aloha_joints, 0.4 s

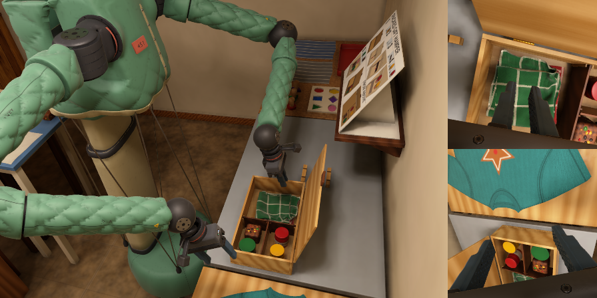R joints 86 93 -119 124 57 -41 -56, 546 -541 231, 39 10 -91, -90 -14 -41, 74. L joints 70 15 -104 100 -131 76 -84, 662 -140 151, 29 0 -96, 0 -100 0, 18. Torso joints 933. Base. Camera 800 -1072 1129, -27 71 -65, 96 28 -10
[1.224, 0.258, -1.816, 1.753, -2.285, 1.331, -1.475, 0.16, 1.506, 1.617, -2.077, 2.156, 0.999, -0.715, -0.973, 0.67, 0.933, 0.000, 0.000, 0.000]

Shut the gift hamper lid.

[1.284, 0.203, -1.740, 1.673, -2.107, 1.367, -1.572, 0.28, 1.506, 1.618, -2.078, 2.155, 1.001, -0.714, -0.975, 0.67, 0.933, 0.000, 0.000, 0.000]
